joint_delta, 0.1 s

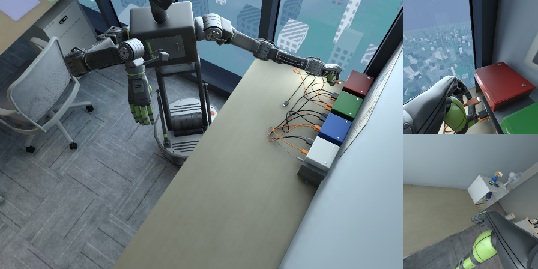R joints 123 19 -77 79 -96 101 -121, 502 -49 525, 0 0 -100, 100 0 0, 96, tips 15 -12 123, 21 106 124, 4 106 125, -13 107 122, -28 104 102. L joints -1 50 43 79 -4 -92 104, 250 804 149, 31 38 -87, 78 -62 1, 4, tips 18 -33 107, 18 -59 109, 6 -45 62, -10 -42 56, -22 -42 51. Torso joints 474. Base. Camera 1136 160 1526, -45 -3 -89, 10 99 -8

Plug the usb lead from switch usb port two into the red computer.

R500501500501500500500500 L517509489475502512501496t502481489i505520487m500500500r500500500l501501500 B500500500
